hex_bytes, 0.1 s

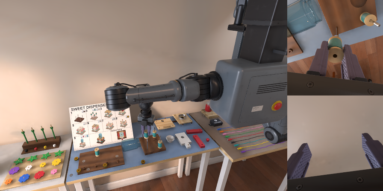R 598 372 1229, -27 -31 91, -87 49 -9, 94. L 1 670 833, -1 100 0, 97 1 -26, 27. Base. Camera 845, -1 44 90, 100 2 0

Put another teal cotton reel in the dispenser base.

800800800800800800000800809808800800800CE0800800800
